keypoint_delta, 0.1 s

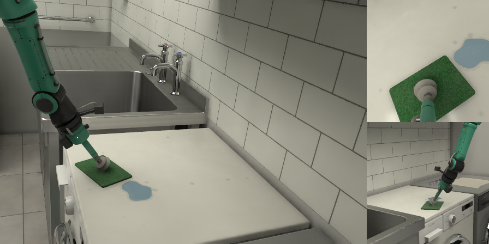R -161 547 913, 49 84 24, 30 10 -95, 40. Camera 550, 4 38 92, 99 -11 0

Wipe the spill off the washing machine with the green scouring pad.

R528504510506498498502498497
